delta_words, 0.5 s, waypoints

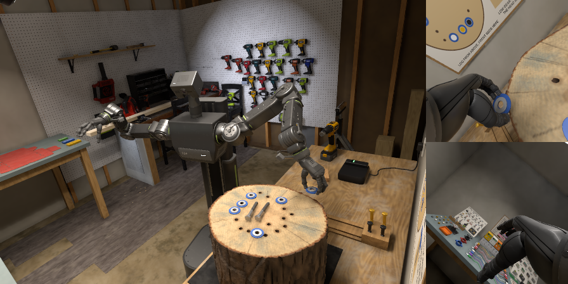R -632 375 1128, -30 77 -57, -35 -64 -68, 81, tips 13 -10 103, 18 89 104, 3 90 105, -11 90 102, -24 88 86. L 295 559 800, 1 100 0, -65 0 76, 37, tips 13 -14 105, 20 -63 105, 5 -63 105, -8 -35 48, -18 -34 44. Base. Camera 1566, -5 38 92, 99 12 0

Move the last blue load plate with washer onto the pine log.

R right 0t500500500 L left 91 down 12 near 61 cw 35 tipleft 1 close 15t501492499i499504500m500503499r500500501l500500500 B500500500
